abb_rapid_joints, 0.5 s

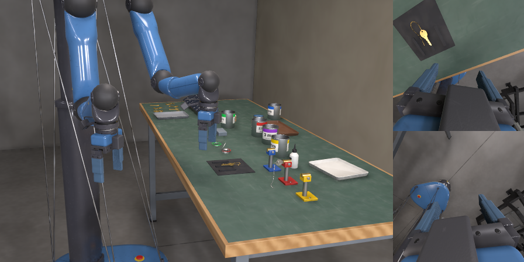R joints 46 0 114 0 -115 -46, 319 -464 981, 0 0 -100, 0 -100 0, 94. L joints -35 26 78 0 -105 35, 497 -80 981, 0 0 -100, 0 -100 0, 94. Torso joints 804. Base. Camera 943 -1447 1427, -32 91 -27, 94 34 1
T_ROB_R: MoveAbsJ [46.1,0.4,114.4,0.1,-114.7,-46.0], vmax, fine, tool0;
T_ROB_R: g_MoveTo 94.0;
T_ROB_L: MoveAbsJ [-35.3,26.4,78.4,0.0,-104.9,35.3], vmax, fine, tool0;
T_ROB_L: g_MoveTo 94.0;
Set_torso [804.4];
Set_base [0.0,0.0,0.0];

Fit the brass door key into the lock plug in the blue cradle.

T_ROB_R: MoveAbsJ [45.9,0.1,114.8,0.0,-114.8,-45.8], vmax, fine, tool0;
T_ROB_L: MoveAbsJ [-35.1,26.1,78.9,0.1,-104.9,35.1], vmax, fine, tool0;
Set_base [16.0,-43.8,-9.4];
